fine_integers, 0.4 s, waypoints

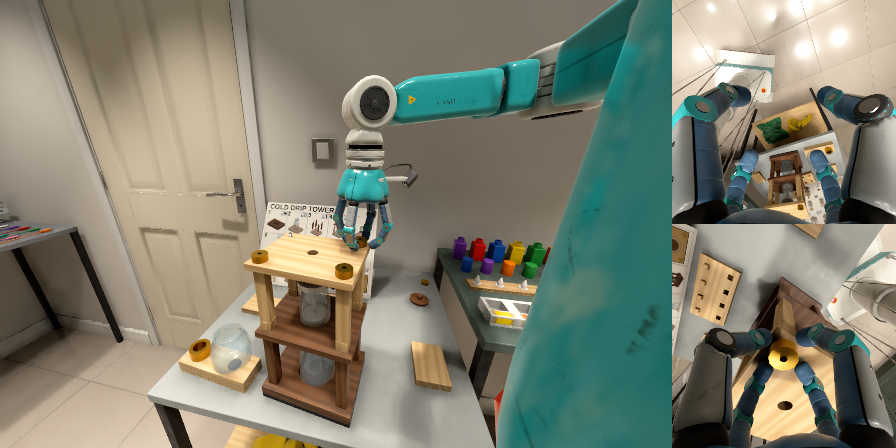R 340 -383 318, 1 0 -100, -19 98 0, 33, tips 0 -23 123, 23 0 123, 0 24 123, -24 0 123. L 307 320 527, 1 0 -100, 63 77 0, 77, tips 0 45 123, 45 0 123, 0 -46 123, -46 0 123. Base. Head -50 20. Camera 136 -71 482, 61 -72 -34, -77 -64 0
34017,-38280,31753,-2948,31182,64,3350,0,-2334,12269,2329,0,12287,0,2356,12311,-2390,0,12347,30675,31964,52735,10547,29537,10,7749,0,4536,12269,4505,0,12268,0,-4553,12281,-4605,0,12333,0,0,0,-8712,3481

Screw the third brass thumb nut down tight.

34011,-38275,31805,-16560,26547,-37,3374,0,-2271,12260,2342,0,12282,0,2398,12312,-2406,0,12343,30695,31964,52734,10546,29536,11,7774,0,4528,12272,4526,0,12253,0,-4615,12275,-4596,0,12340,16,-1,-5,-8705,3483
